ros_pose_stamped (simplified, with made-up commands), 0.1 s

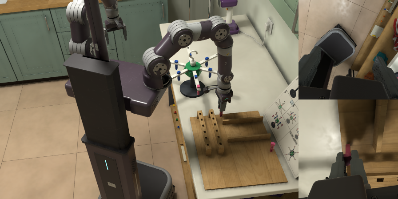R 272 -447 72, 0 0 -100, -82 -58 0, 13. L 413 219 273, 0 0 -100, 64 -77 0, 94. Base. Camera -1031 -707 1363, 65 34 -68, 40 -91 -7
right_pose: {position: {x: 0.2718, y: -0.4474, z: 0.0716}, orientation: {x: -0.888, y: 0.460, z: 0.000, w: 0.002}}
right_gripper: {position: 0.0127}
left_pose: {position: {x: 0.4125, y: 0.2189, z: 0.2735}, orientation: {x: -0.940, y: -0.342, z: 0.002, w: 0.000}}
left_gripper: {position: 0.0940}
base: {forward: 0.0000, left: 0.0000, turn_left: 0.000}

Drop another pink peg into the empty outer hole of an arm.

right_pose: {position: {x: 0.2723, y: -0.4475, z: 0.0924}, orientation: {x: -0.888, y: 0.460, z: 0.000, w: 0.002}}
right_gripper: {position: 0.0000}
left_pose: {position: {x: 0.4127, y: 0.2187, z: 0.2735}, orientation: {x: -0.940, y: -0.342, z: 0.002, w: 0.000}}
